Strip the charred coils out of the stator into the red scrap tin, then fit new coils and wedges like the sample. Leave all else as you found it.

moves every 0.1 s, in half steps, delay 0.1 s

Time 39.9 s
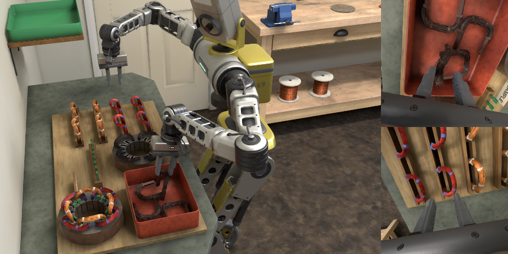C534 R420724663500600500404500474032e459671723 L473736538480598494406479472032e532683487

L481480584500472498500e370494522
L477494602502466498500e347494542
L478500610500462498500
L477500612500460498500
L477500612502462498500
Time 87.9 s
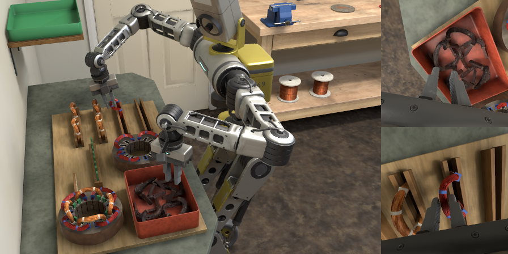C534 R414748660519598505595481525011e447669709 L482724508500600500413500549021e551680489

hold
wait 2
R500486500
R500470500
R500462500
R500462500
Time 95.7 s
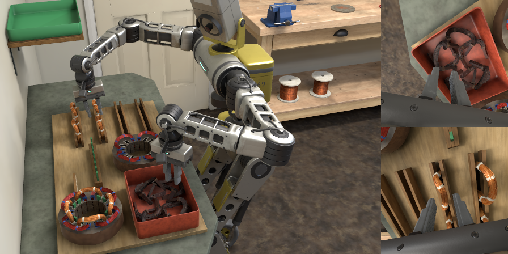C534 R405737624511599503404511474032e436674683 L482724508500600500413500549021e551680489

hold
hold
R502516500
R504530501
R503536503
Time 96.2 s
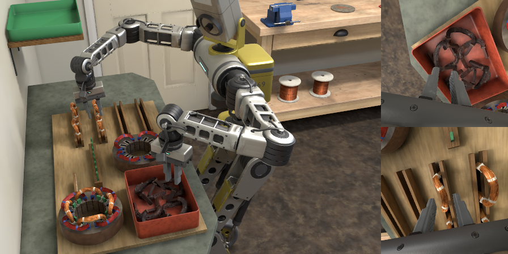C534 R405740624511599503404512474032e436675683 L482724508500600500413500549021e551680489

R503530503
R502520500
R500510500
R500504500
hold
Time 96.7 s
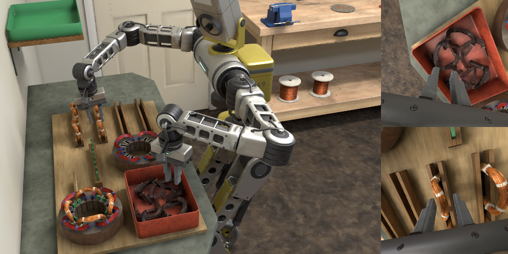C534 R405744624511599503404511474032e436678683 L482724508500600500413500549021e551680489

R500500500500500500468
hold
hold
hold
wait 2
R500484500
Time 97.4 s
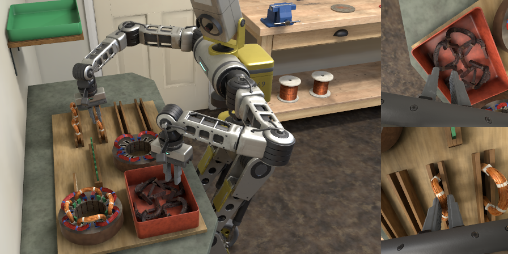C534 R405744624511599503404512474012e436678683 L482724508500600500413500549021e551680489

R500470500
R500462500
R500462500
R500460500
R500458498
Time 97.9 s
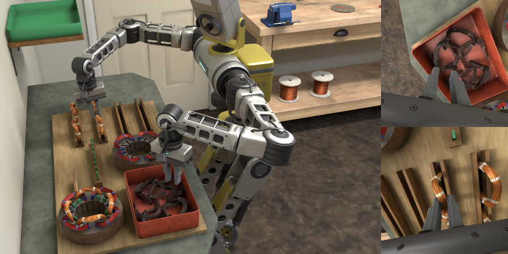C534 R406737624511599503404511474012e436674684 L482724508500600500413500549021e551680489

R506444491e503466495
R513434476
R533444446
R551468417
R561486401
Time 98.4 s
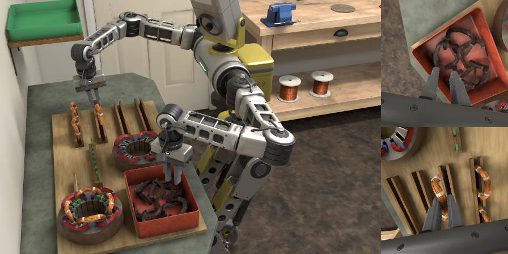C534 R412722613511599503404511474012e436666677 L482724508500600500413500549021e551680489

R564496395
R564500395500500500500
R564502397
R558510404
R552520415
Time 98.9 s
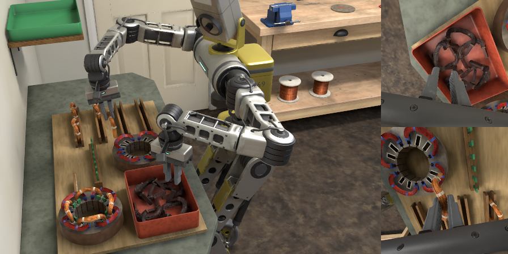C534 R429723586511599504404512474012e438666655 L482724508500600500413500549021e551680489

R533532446
R515538477
R503526495
hold
hold
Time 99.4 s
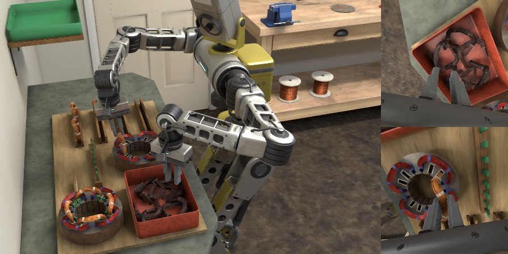C534 R433729578511599503404511474012e439670648 L482724508500600500413500550021e551680489

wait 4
R500500502
hold
hold
hold
R500508500
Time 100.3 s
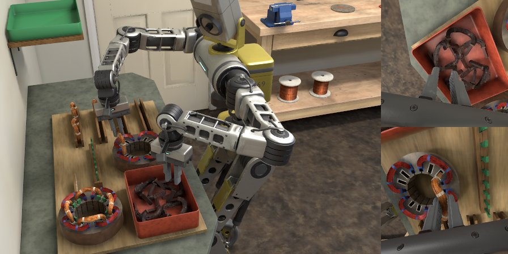C534 R433729579511599503404511474012e439670648 L482724508500600500413500549021e551680489

R502516500
R502520500
R500522500
R500534500e500508500
R500546500
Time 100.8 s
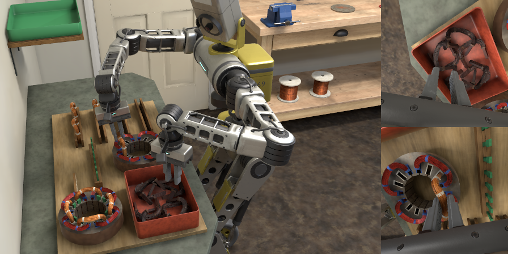C534 R433736579511599503404511474012e438672648 L482724508500600500413500549021e551680489

R500542500
R500530500
R500514500
hold
R500500500
